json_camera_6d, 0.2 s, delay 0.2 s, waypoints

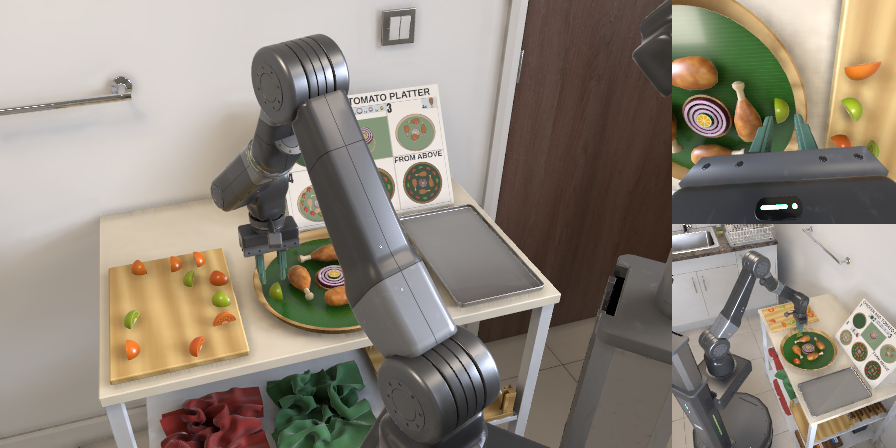R -130 104 1306, 1 83 55, -94 20 -27, 30. Base. Camera 866, -1 -83 -56
{"arm": {"position": [-0.130, 0.104, 1.306], "rotation": [0.337, 0.519, -0.785, -0.942, 0.196, -0.274], "gripper": 0.030}, "base": [0.000, 0.000, 0.000]}

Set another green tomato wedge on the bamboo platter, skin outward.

{"arm": {"position": [-0.213, 0.082, 1.311], "rotation": [0.193, 0.542, -0.818, -0.981, 0.116, -0.155], "gripper": 0.036}, "base": [0.001, 0.000, 0.000]}
